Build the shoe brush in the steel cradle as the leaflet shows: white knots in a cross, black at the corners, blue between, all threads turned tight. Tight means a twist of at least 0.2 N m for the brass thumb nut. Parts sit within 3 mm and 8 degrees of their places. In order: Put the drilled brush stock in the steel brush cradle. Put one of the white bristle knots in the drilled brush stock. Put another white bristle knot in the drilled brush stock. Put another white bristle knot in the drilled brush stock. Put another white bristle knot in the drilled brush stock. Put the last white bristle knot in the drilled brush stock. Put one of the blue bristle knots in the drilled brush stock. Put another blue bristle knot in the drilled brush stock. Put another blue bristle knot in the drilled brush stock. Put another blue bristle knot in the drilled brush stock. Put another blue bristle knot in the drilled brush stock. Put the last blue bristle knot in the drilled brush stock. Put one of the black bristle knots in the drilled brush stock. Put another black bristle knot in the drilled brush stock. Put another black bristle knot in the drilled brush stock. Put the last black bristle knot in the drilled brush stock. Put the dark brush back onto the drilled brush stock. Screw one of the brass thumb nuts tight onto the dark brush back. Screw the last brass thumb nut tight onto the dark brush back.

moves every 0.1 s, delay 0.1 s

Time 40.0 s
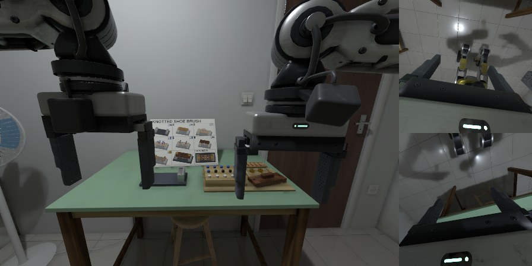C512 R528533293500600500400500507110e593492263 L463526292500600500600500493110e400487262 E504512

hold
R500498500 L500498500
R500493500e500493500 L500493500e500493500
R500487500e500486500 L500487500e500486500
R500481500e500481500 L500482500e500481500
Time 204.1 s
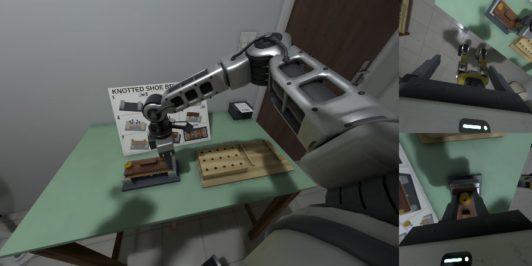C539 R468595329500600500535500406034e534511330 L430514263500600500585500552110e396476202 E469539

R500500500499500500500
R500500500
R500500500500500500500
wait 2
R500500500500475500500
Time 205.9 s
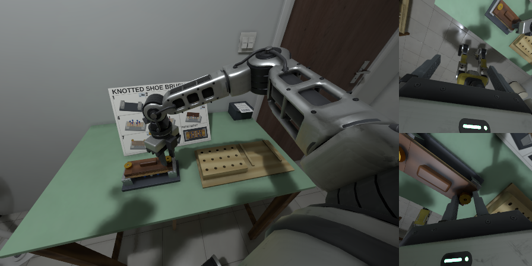C539 R468595329500600500539500592034e536517331 L430515263500600500585500552110e396476202 E469539

R500500500500441500500
R500500500500441500500
R500500500500442500500
R500500500500442500500e500500500
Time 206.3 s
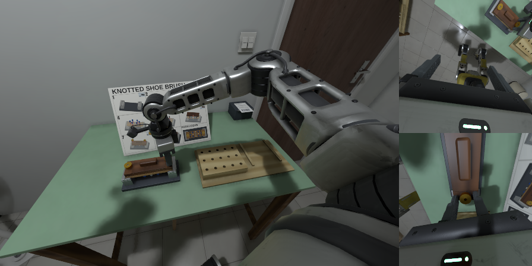C539 R468594329500600500452500588034e537519332 L430514263500600500585500552110e396476202 E469539

R500500500500441500500
R500500500500441500500
R500500500500441500500
R500500500500441500500
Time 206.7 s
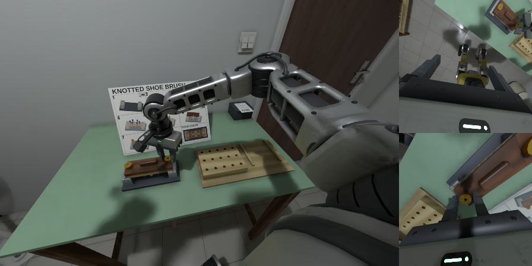C539 R468594329500600500402500518034e538520332 L430514263500600500585500552110e396476202 E469539

R500500500500441500500e500500500
R500500500500441500500
R500500500500444500500
R500500500500460500500
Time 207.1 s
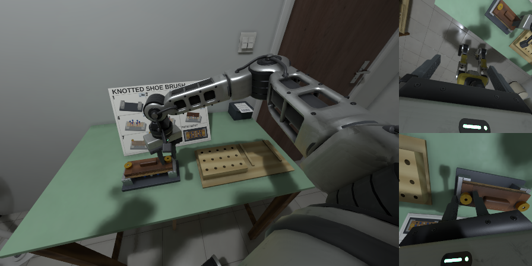C539 R468594329500600500425500434034e538521332 L430515263500600500585500552110e396476202 E469539

R500500500500477500466
R500500500500490500500
hold
hold
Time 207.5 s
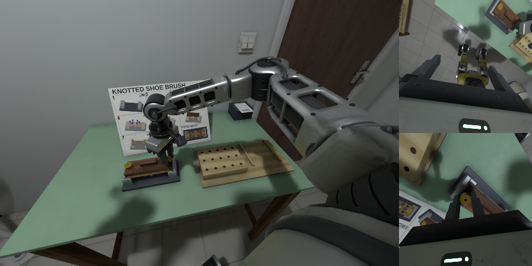C539 R468594329500600499458499409025e538522332 L430515263500600500585500552110e396476202 E469539

hold
hold
R500500500500525500500
R500500500500550500500e497495499
R500500500500558499500
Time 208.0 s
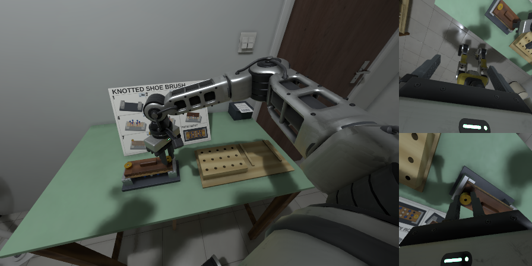C539 R468594329499600500436499423025e538522332 L430515263500600500585500552110e396476202 E469539

R500500500500558500500
R500500500500559500500
R500500500500559500500
R500500500500559500500
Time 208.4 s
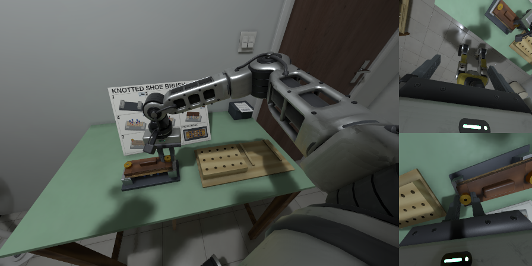C539 R468594329500600500400500501025e537520332 L430514263500600500585500552110e396476202 E469539

R500500500500559500500e500496500
R501500500500559500500
R501500500500559500500e497494499
R501500500500559500500
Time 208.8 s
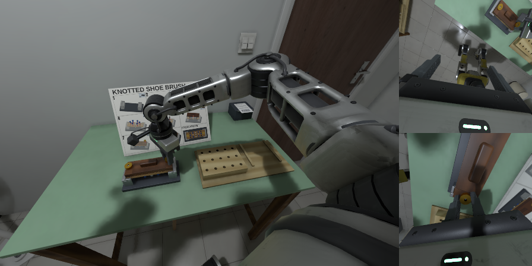C539 R468595329500600500438500579025e537520332 L430515263500600500585500552110e396476202 E469539

R501500500500559500500
R501500500500559500500
R501500500500559500500
R501500500500559500500e498494499
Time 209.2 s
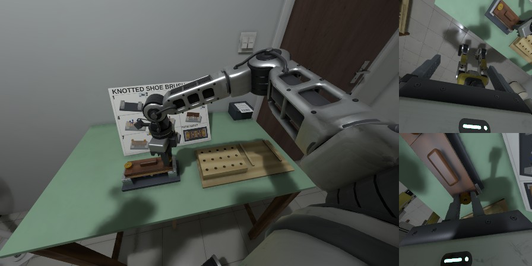C539 R468595329500600500523500597025e537518332 L430515263500600500585500552110e396476202 E469539

R501500499500559500500
R501500499500559500500
R501500499499559500500
R501500500499559500500e496493498
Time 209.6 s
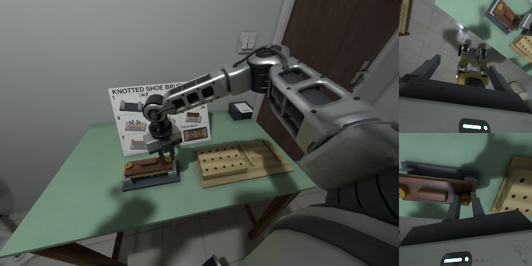C539 R468595329500600501585500552025e536516331 L430515263500600500585500552110e396476202 E469539

R501500500500559500500
R500500499500559500500
R500500499500559500500
R500500500500559500500
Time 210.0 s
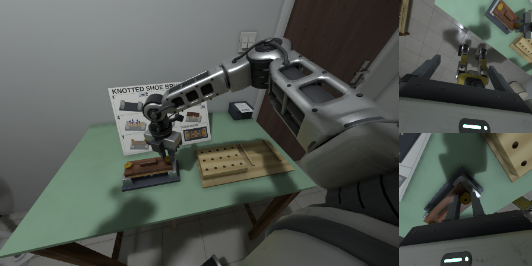C539 R468594329500600500590500456025e535513331 L430514263500600500585500552110e396476202 E469539

R500500500500556500500
R500500500500540500500
R500500500500523500510
R500500500500510500509
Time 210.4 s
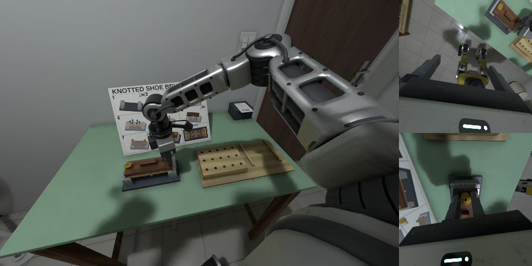C539 R468594329500600500543500410025e534511330 L430514263500600500585500552110e396476202 E469539

R500500500500503500500
hold
hold
hold
R500500500500475500500e500500500
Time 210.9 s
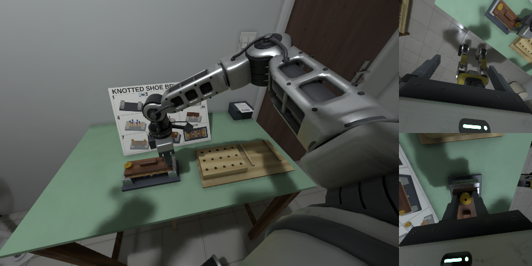C539 R468594329500600500534500406034e534511330 L430514263500600500585500552110e396476202 E469539

R500500500500450500500
R500500500500442500500
R500501500500441500500
R500500500500441500500
